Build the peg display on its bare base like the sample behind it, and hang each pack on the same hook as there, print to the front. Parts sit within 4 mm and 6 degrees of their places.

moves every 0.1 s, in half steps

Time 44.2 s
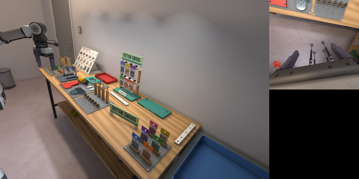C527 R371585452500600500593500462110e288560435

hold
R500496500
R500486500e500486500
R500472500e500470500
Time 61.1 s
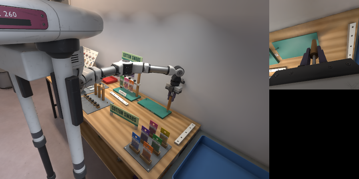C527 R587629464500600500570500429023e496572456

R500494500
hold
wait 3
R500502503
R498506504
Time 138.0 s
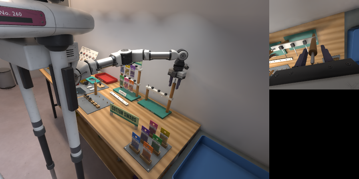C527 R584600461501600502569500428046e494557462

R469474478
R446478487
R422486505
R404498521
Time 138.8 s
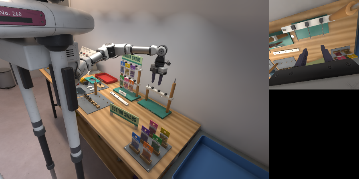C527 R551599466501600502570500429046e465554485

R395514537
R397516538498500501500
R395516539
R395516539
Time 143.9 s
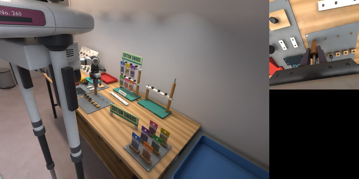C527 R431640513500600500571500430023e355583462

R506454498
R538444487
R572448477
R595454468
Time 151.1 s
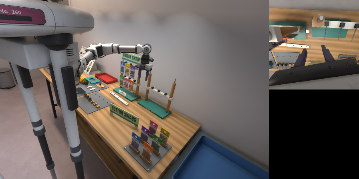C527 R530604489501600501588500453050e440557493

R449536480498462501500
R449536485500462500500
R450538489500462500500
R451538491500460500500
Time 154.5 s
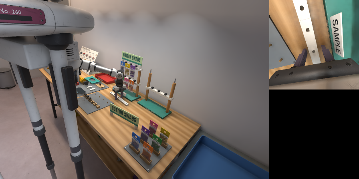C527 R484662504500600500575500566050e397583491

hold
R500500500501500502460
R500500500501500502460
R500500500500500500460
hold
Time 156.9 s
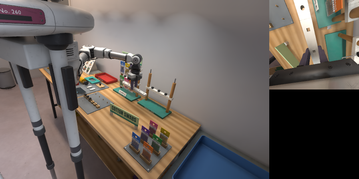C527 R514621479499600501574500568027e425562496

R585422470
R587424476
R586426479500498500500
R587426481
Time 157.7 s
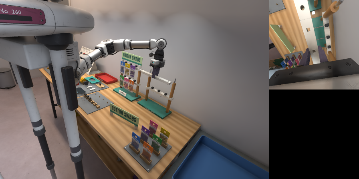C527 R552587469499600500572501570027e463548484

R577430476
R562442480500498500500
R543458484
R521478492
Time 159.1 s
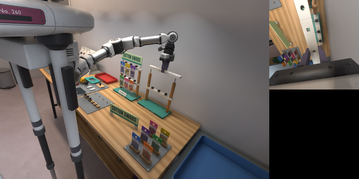C527 R565578474499600500571501570027e478544473

R509524563
R505524538
R502516516
hold
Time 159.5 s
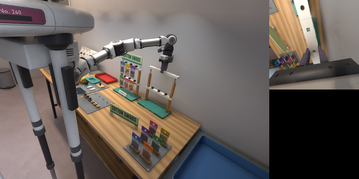C527 R567582483499600501572500570027e480546473

R500500500
hold
R500500500
R500504500
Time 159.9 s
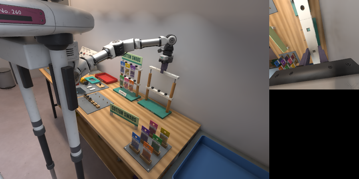C527 R567583483499600501572500570027e480546473

R500508500
R500512500
R500516500
R500518500
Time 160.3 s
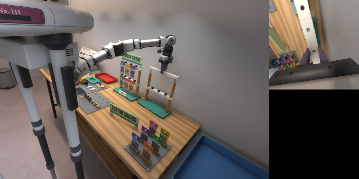C527 R567583483501600500572499570027e479547474

R501502502500500500500
R501502502501500502500
hold
hold
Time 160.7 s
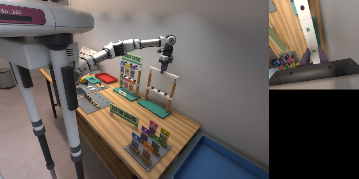C527 R567583483500600500572499570027e479547474

hold
hold
R500500500
R500498500
R500492497
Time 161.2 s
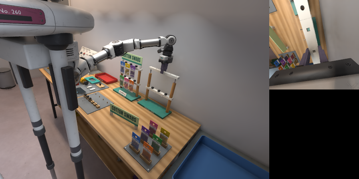C527 R567583483500600501572499570027e479547474

R498480484501500502500
R497470465
R492470441501500502500
R490478425
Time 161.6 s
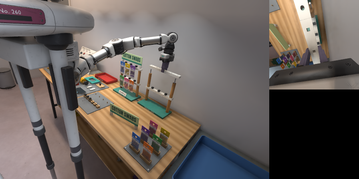C527 R566578474499600502572500570027e479544473

R491486433
R494490450498498501500
R496496474
hold
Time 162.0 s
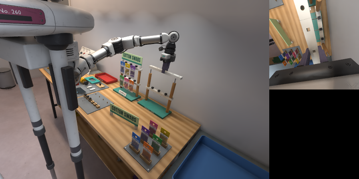C527 R565577465498600501571500570027e478542473

R502500499
hold
hold
hold
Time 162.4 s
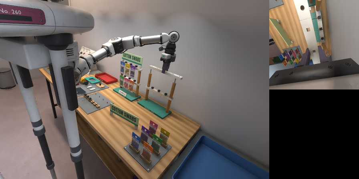C527 R565577465498600501571500570027e478542472

R502504523
R504510546
R509516570500502500500
R509520577502502499500
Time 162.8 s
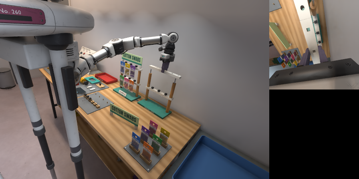C527 R566579476498600501572501570027e479544473

R509522563
R504522539
R503514518
hold
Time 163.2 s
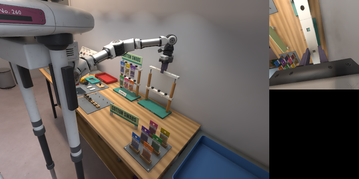C527 R567582483499600502572500570027e480546473

R500500500
hold
hold
R500504500
R500508500
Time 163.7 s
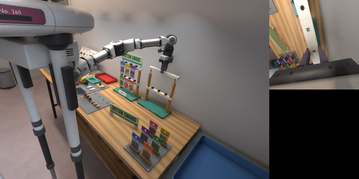C527 R567583483499600502572500570027e480546473

R500512500
R498514501
R498518501
R500522500
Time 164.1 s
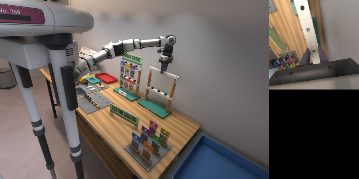C527 R567583483500600501572499570027e479547474

R501502502500500500500
R502502503501500502500
hold
R499500498
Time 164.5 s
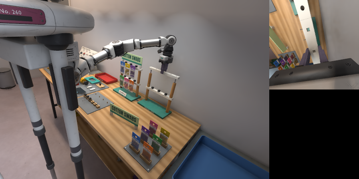C527 R567583483500600501572499570027e479547474

hold
hold
R500498500501500502500
R499490498
R498476484501500502500
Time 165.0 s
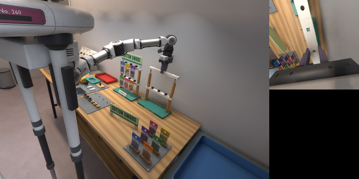C527 R567583483499600502572499570027e480546473

R496466468
R495468442500500503500
R491480427
R494490430
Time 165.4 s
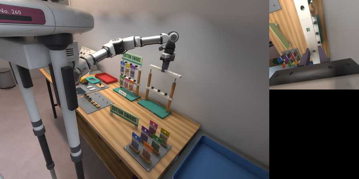C527 R566577472498600502572500570027e479543472

R494494450
R496496474
hold
hold
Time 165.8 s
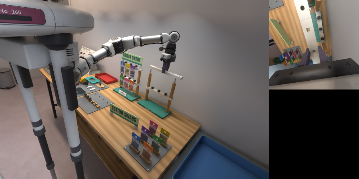C527 R565576465498600501572501570027e479542472

hold
hold
R504506522
R506512545
R508516569
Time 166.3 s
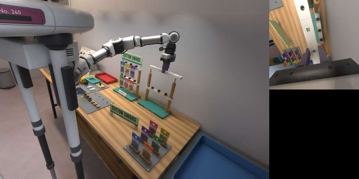C527 R566577470498600501572501570027e479543472

R507518577502500499500
R506522562
R503524538
R502516516
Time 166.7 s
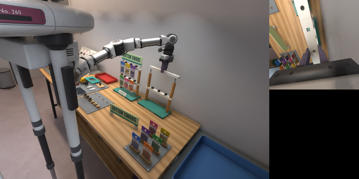C527 R567582482498600502572500570027e480546473

hold
hold
hold
R500502500
R500506500
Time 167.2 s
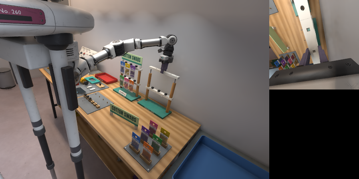C527 R567583483498600502572500570027e480546473

R500510500
R500512500
R500512500
R500512500
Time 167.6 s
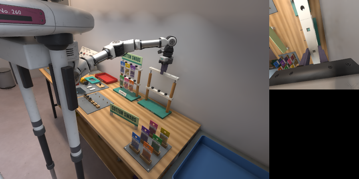C527 R567585483498600502572500570027e480547473

R500512500
R500512500
R500512500
R500512500
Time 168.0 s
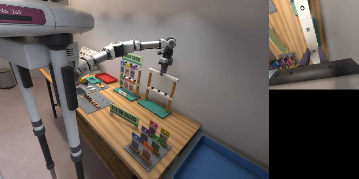C527 R567587483498600502572500570027e479548474

R500512500
R500512500
R500510500
R500510500
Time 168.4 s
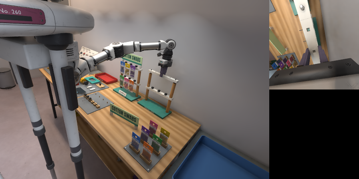C527 R567590483498600502572500570027e479549475

R500512500
R500512500
R500512500
R500510500
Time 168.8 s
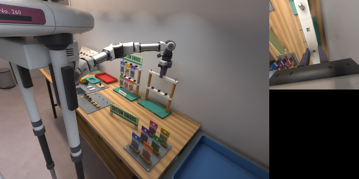C527 R567592483499600501572500570027e479550476

hold
hold
hold
R500500500500500500500
hold
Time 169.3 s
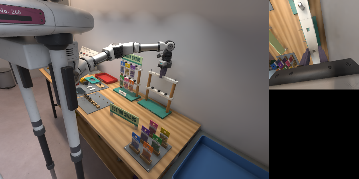C527 R567592483500600501572500570027e478551476

hold
hold
R501502502500500500513
hold
hold
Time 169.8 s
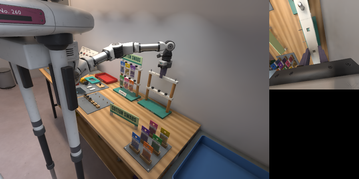C527 R567592483500600501572500570028e478551476

hold
hold
hold
hold
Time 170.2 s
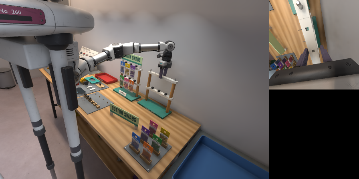C527 R567592483499600501572500570040e478551476

hold
R499486498501500502494
R493472500502502503500
R460466502501508502500
R425472505500516500500
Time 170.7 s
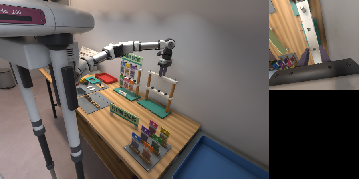C527 R564588483498600502573500568034e476548476

R395482509499522498500
R386494506497526500500
R383504506498528501500
R385512505498530501500
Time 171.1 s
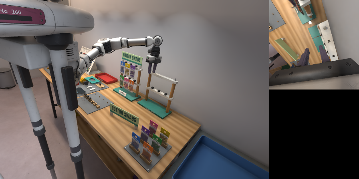C527 R542587484499600502584500555034e454547488

R385520505498532501500
R386528504497534500500
R388536502497534500500
R391542503498534501500
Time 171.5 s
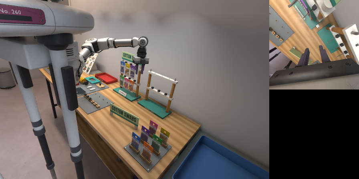C527 R520592485500600502594500534034e431551493

R394550503498536501500
R397556501498538501500
R401560500498538501500
R403562499500536500500
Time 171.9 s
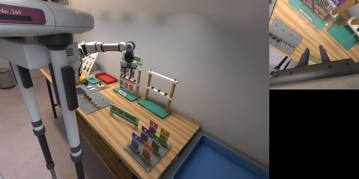C527 R498603486500600502600500509034e409559494

R406566499500536500500
R407568498498538501500
R409568497498538501500
R409568497498536501500
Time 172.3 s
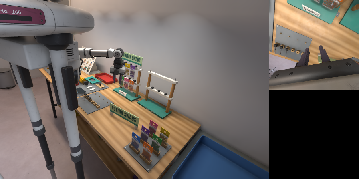C527 R479617486500600501598500482034e389569488

R407568498500536500500
R406566497500536500500
R405562495500536500500e405544431
R403560496498534501500
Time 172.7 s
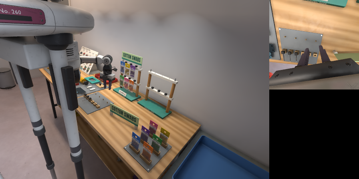C527 R460631485500600501591500458034e369578476

R402556497498534501500
R399552497500532500500
R400544496500530500500
R405538495500528500500
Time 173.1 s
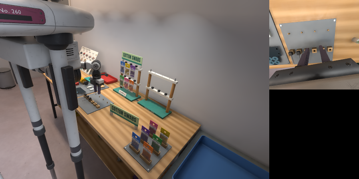C527 R439642485500600500579500439034e352582458

R422528498500522500500e452502421
R442520498500514500500e469504441
R469510498500508503500e484502472
hold
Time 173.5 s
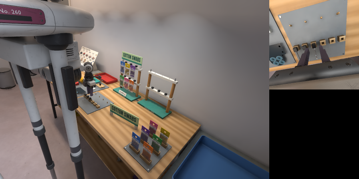C527 R426646484500600500571500430034e345583445

hold
hold
hold
R498514501
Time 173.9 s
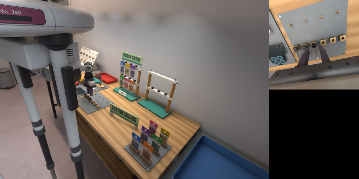C527 R426646484500600500571500429034e345583445

R497528500500502500500
R497536500
R497536500
R500534500
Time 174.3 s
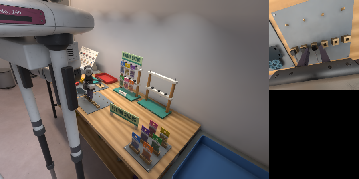C527 R426654484500600500570500429034e345585445

R500528500
R500516500
hold
hold
R500500500
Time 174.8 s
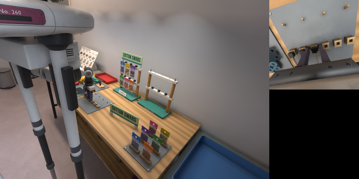C527 R426656484500600500570500429034e345587444

R500500500501500502466
hold
R502500499500500500500
hold
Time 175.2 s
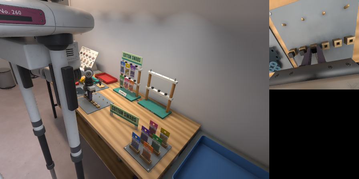C527 R426656484499600500570501429015e345587445

R500500500
hold
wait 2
R500482500
R504464499e501486504
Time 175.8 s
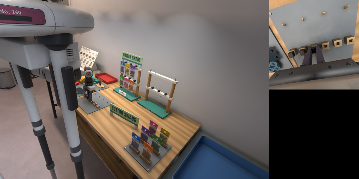C527 R426655484499600500570501429015e345586445

R534452500e518490534
R569450497e538494569
R595450495e555496593
R601450493
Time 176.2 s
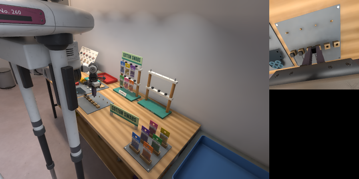C527 R438645483499600500570501429015e351584456

R604450493
R603452492
R603452492
R605450491e600482580
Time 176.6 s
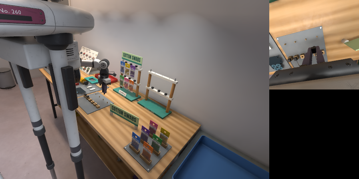C527 R459635482499600500570501429015e369581476

R605448491e602482572
R602450490
R602450490
R603450489498502501500
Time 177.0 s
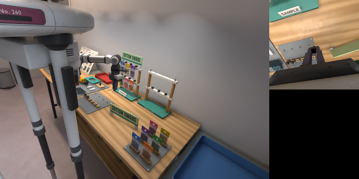C527 R480625479499600500570501429015e391575489

R603448489
R601448489
R601446489
R601446489
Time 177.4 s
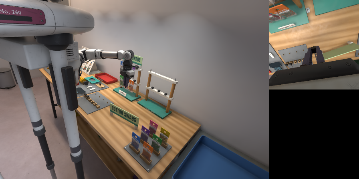C527 R501613477498600500570501428015e414568495

R601448486e597442501
R601448486e596434492
R601446486
R601446486
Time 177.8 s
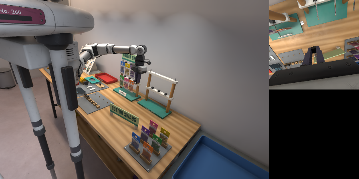C527 R520604474499600500570501428015e435556494

R601448486
R601448486
R601450486
R604452486
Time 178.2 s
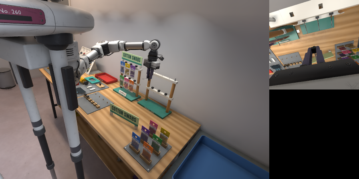C527 R543591471499600500570500428015e456551488

R605456488
R607462491
R606476500500502500500
R602488505
